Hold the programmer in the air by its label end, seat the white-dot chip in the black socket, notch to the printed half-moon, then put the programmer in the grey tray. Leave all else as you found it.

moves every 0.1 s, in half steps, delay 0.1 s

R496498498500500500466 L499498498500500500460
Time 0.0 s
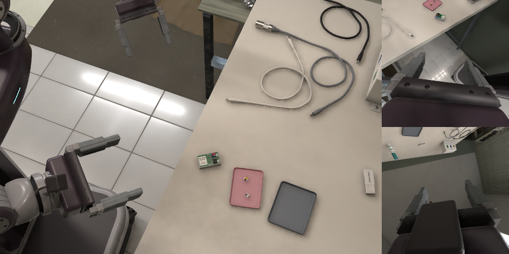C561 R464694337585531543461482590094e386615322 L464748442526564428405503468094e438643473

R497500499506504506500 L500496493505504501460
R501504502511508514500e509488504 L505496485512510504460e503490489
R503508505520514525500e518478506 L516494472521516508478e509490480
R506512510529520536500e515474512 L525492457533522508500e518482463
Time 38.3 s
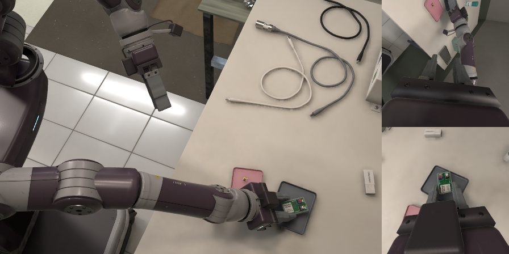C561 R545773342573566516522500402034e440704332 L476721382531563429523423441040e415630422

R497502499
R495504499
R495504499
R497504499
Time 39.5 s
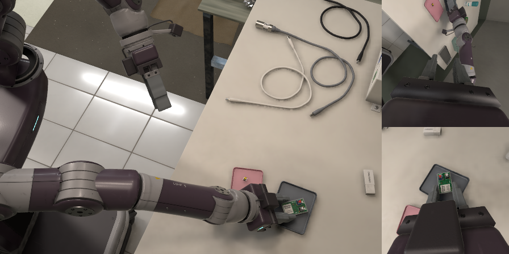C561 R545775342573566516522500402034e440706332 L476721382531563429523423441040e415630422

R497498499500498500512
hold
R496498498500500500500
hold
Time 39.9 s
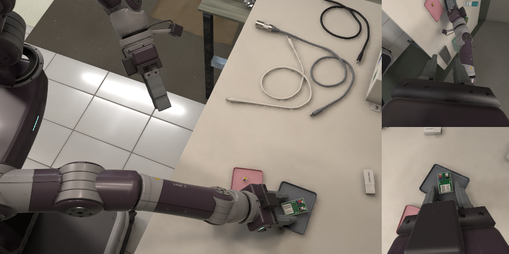C561 R545775342573566517522500403046e440706332 L476721382531563429523423441040e415630422

R495494499
R493488500
R492478498
R489468497
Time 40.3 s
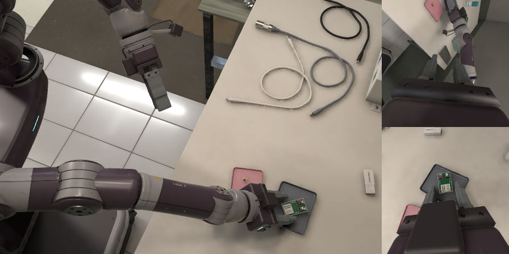C561 R544774342573567517522500403046e440704332 L476721382531563429523423441040e415630422

R484460496
R479450496
R478440495
R475436494
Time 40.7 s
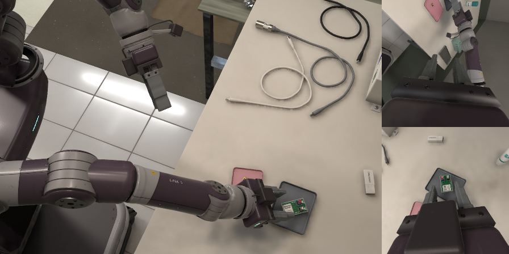C561 R542764341573566517522500403046e439693331 L476721382531563429523423441040e415630422

R475440494
R478452495
R486468497
R492488498
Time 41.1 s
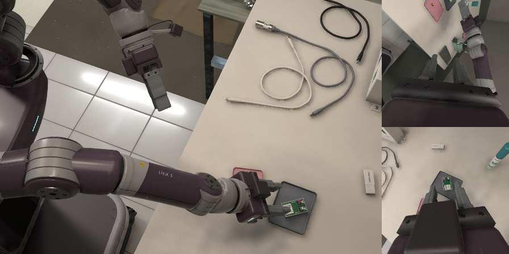C561 R538753340573566517522500402046e436680331 L476721382531563429523423441040e415630422

hold
hold
hold
hold
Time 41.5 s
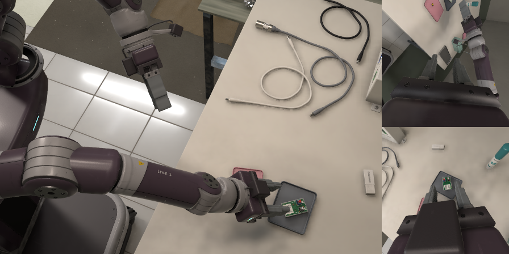C561 R538752340573567517522500403046e435678331 L476721382531563429523423441040e415630422

hold
hold
hold
hold
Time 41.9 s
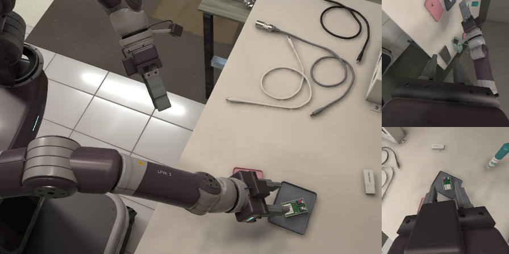C561 R537752340573567517522500403046e435678331 L476721382531563429523423441040e415630422

hold
hold
hold
hold
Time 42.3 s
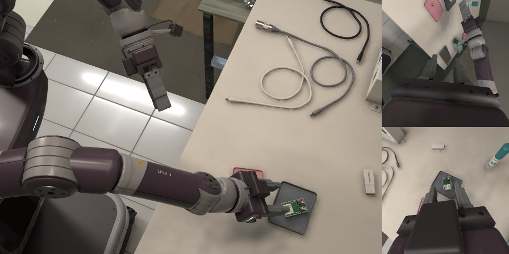C561 R537752340573567517522500403046e435678331 L476721382531563429523423441040e415630422

done
